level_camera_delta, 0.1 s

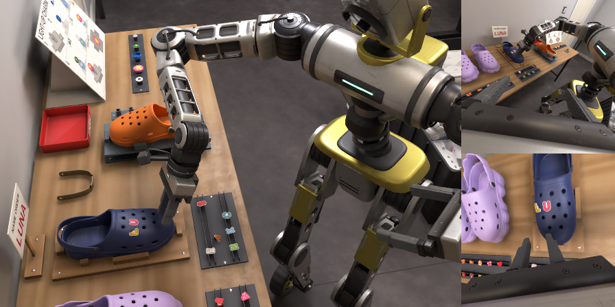R -160 906 708, -34 89 -30, -34 19 92, 31. L 284 666 521, -68 43 60, 64 -5 76, 110. Base. Camera 1830, -1 71 71, 100 1 0

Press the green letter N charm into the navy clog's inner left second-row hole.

R550512496505470509500 L500500500 B500500500
